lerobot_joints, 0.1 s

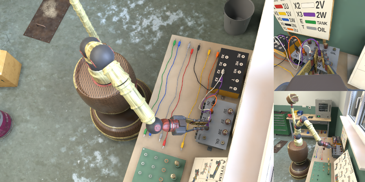R joints 47 14 25 96 86 48 -124, 643 -357 164, 85 18 -50, 20 -98 -1, 12. Torso joints 34. Camera 609 -799 1788, -19 35 -92, 98 9 -17
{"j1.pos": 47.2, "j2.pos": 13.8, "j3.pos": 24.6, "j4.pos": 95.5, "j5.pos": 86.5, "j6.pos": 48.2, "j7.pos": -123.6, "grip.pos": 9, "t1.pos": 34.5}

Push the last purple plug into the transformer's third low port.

{"j1.pos": 47.4, "j2.pos": 14.6, "j3.pos": 24.8, "j4.pos": 95.2, "j5.pos": 86.6, "j6.pos": 49.0, "j7.pos": -123.0, "grip.pos": 0, "t1.pos": 34.4}
